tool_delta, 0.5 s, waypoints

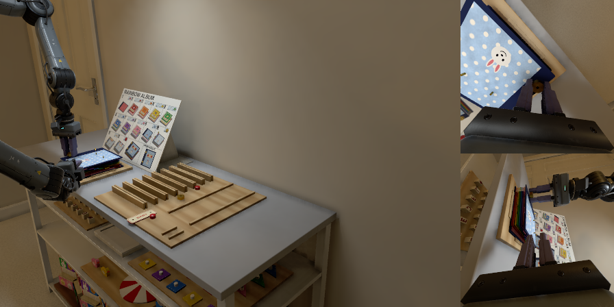R -536 472 1195, -9 5 99, -6 -100 5, 13. L -637 485 1376, 0 100 1, -98 0 18, 22. Base. Camera 555, 0 34 94, 100 1 0

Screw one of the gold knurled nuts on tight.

R500500499 L502498501500500528496
